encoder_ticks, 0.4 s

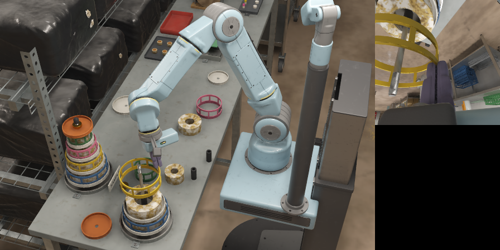R joints -4 21 42 113 -11 61 70, 355 303 247, -22 22 -95, -70 -71 0, 1. Torso joints 515. Base. Camera -85 1289 1382, 24 -70 -68, -95 -30 -3
2001,2282,2528,3332,1924,2740,2839,1,515,0,0,2048

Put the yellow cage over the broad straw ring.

1964,2347,2490,3387,1933,2601,2885,0,515,0,0,2048
